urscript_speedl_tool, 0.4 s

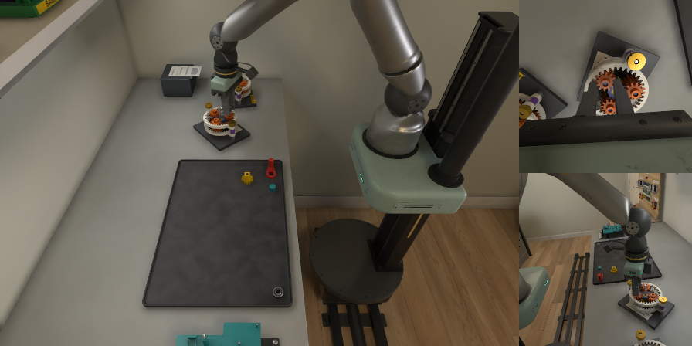R -93 571 858, 0 100 0, -41 0 -91, 22. Base. Camera 662, 0 71 71, 100 -1 0

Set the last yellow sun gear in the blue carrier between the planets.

speedl(in_tool([0.061, 0.074, -0.085, 0.00, 0.00, -0.17]), a=5)
rq_move(204)
set_base([0.000, 0.000, 0.000])
